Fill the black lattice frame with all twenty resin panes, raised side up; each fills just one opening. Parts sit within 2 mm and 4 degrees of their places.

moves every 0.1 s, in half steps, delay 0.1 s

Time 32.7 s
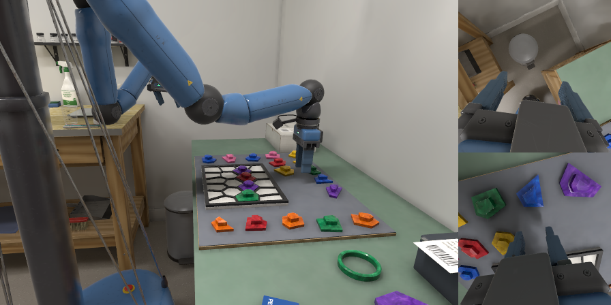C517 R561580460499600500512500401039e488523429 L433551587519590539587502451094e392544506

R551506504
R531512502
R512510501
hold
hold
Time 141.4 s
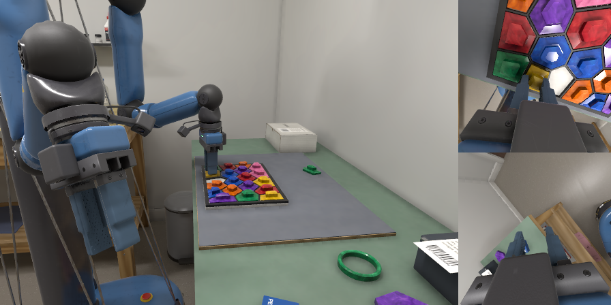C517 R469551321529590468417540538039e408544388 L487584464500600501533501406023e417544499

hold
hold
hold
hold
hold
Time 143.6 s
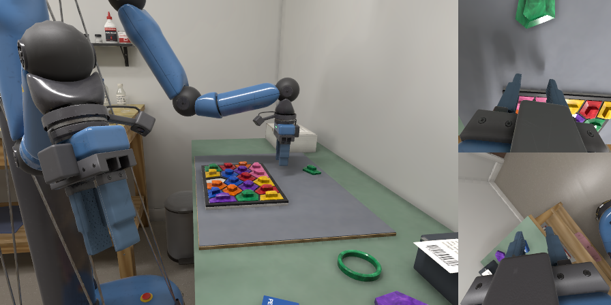C517 R469551321529590468417540538039e408544389 L548580476499600500500500400047e470530489

L599500518500514498500
L568506512500512498500
L541512507500508498500
L518510502
hold
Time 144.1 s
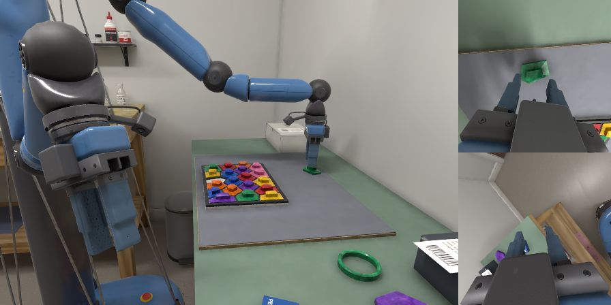C517 R469551321529590468417540538039e408544389 L571581481500600500487500401047e492511489

hold
hold
L500512500
L500524500
L500524500
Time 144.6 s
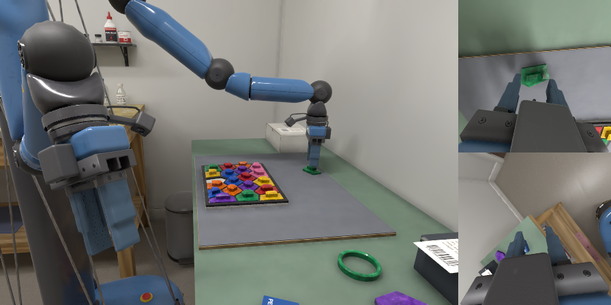C517 R469551321529590468417540538039e408544388 L571583480500600500487500401047e493510489

L500518500500500500460
L500508500500500500460
L500502500500500500460
hold
L498500500500500500466
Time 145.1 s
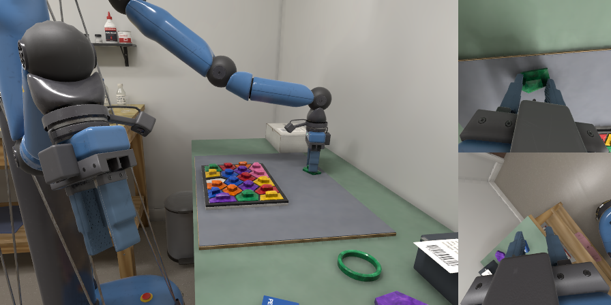C517 R469551321529590468417540538039e408544388 L572587481500600500487500401034e494508489

hold
L500498500
L500488500
L498478498
L487470496500508500500
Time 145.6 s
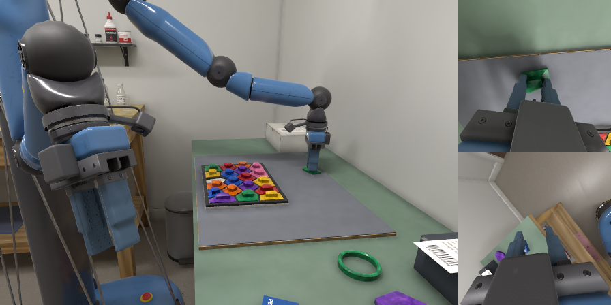C517 R469551321529590468417540538039e408544388 L571586481500600500487500401029e494509489

L472466489500518500500
L443470481500536500500
L416478474500552500500
L395490467500564502500
L382498460500574502500
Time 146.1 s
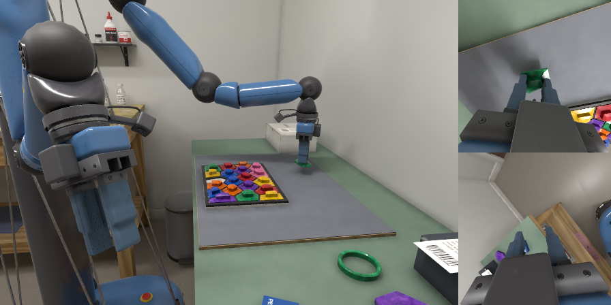C517 R469551321529590468417540538039e408544388 L560578477501600500462500408029e480523488

L378500459500578502500
L376502459500578502500
L376502459500576502500
L376502459500578502500
L378500459500578502500
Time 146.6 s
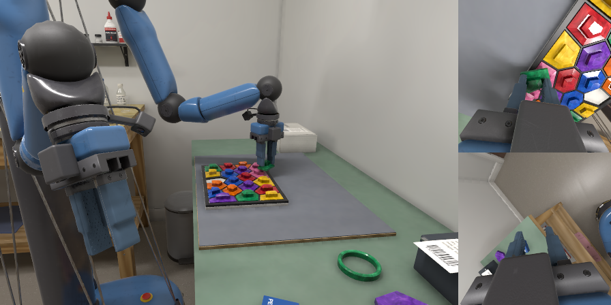C517 R469551321529590468417540538039e408544388 L527578465501600500411501455029e452539487

L380500460500576502500
L391502463498570502500
L406502469498560500500
L433506478500542500500
L460512487500526502500
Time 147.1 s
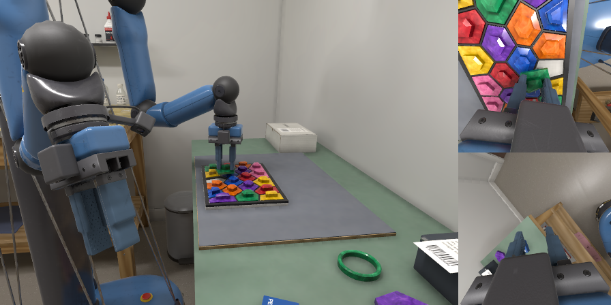C517 R469551321529590468417540538039e408544388 L497578455501600500402501520029e430544492

L483520492500512502500
L496522497
L500514500
hold
hold
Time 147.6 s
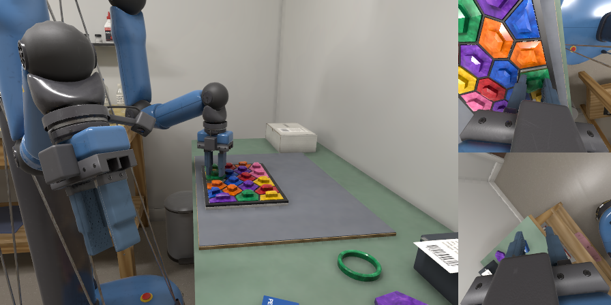C517 R469551321529590468417540538039e408544388 L491582453500600500405500532029e426544494

L500502500
L500506500
L500508500500502500500
L500508500
L500508500
L500508500500500500510
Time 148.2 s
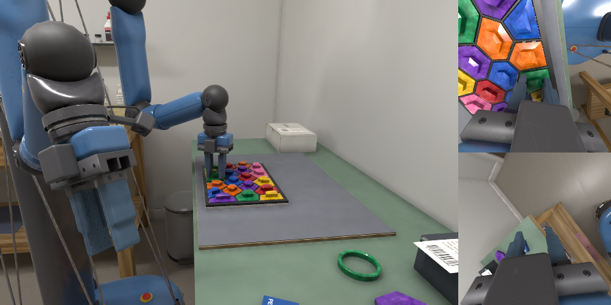C517 R469551321529590468417540538039e408544388 L491584453500600500405500532029e425544494

hold
hold
hold
hold
hold
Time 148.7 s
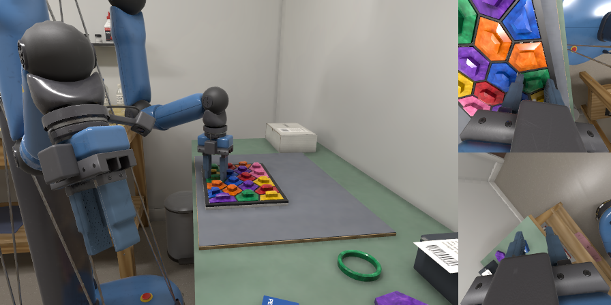C517 R469551321529590468417540538039e408544388 L491585453500600500405500532039e425544495

L500486502
L500472502500498500500
L507472509498494498500
L515478522498490498500
L528472545497480494500
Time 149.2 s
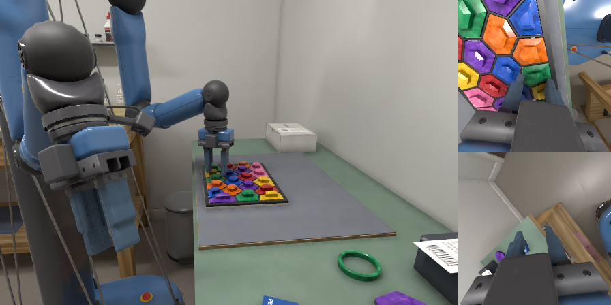C517 R469551321529590468417540538039e408544388 L492580455501600499404501529039e426544494

L542460565497470490500
L549450585495462489500
L551448601494456487500
L546450611496454484500
L539452618498454484500
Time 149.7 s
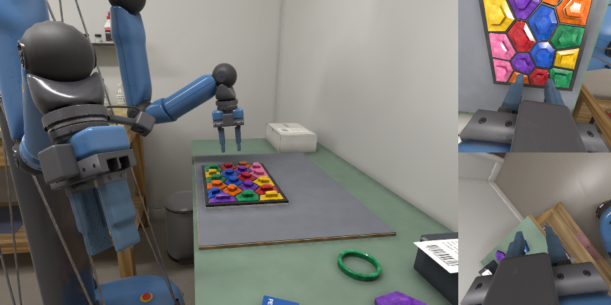C517 R469551321529590468417540538039e408544388 L504568477511599496401511496039e427544495

L525458622500454484500
L512462626500452486500
L500466629502452488500
L492470630502452488500
L482474629504452485500
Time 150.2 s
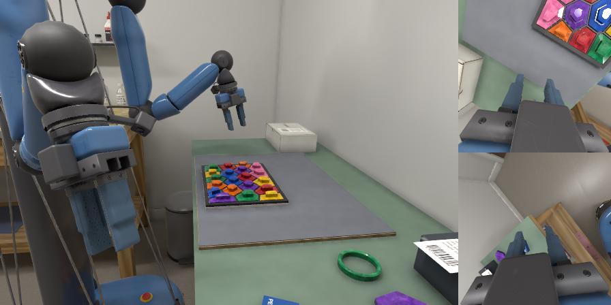C517 R469551321529590468417540538039e408544388 L508557511525597504414524454039e428544497

L474478630506452485500
L461480628506452485500
L451482621506452485500
L447486607507458489500
L449490589507464491500
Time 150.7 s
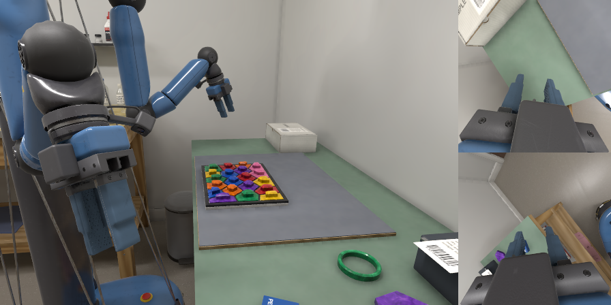C517 R469551321529590468417540538039e408544388 L498552545533592520446536423039e425544498

L461492563507474493500
L476494537505484495500
L488498516
L497500504
hold
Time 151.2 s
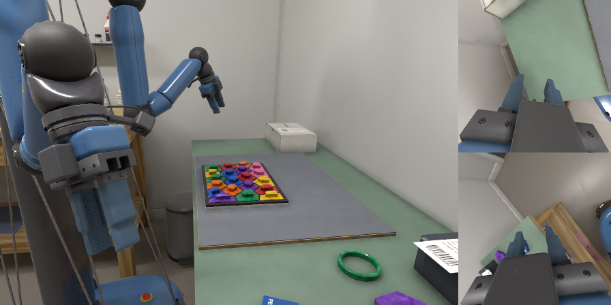C517 R469551321529590468417540538039e408544388 L491550557533590529461541417039e423544497

L500500500500498500500
L500500500
hold
hold
hold
hold
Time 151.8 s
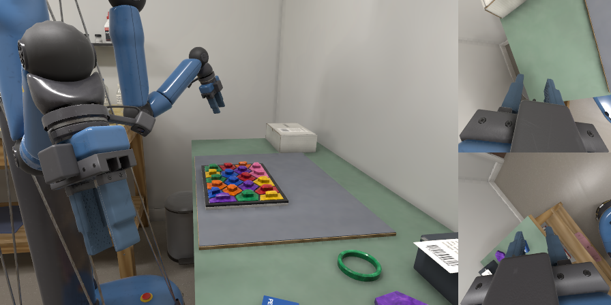C517 R469551321529590468417540538039e408544388 L491550557533590529462541417039e423544497

hold
hold
hold
hold
hold
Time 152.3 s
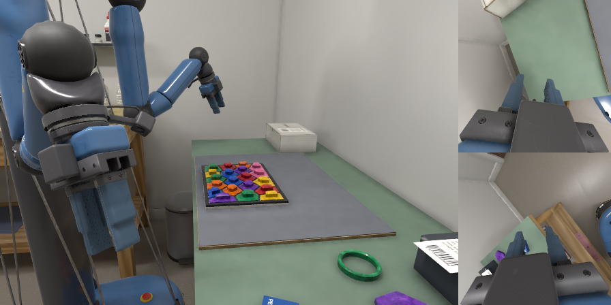C517 R469551321529590468417540538039e408544388 L491550557533590529462541417039e423544497

done
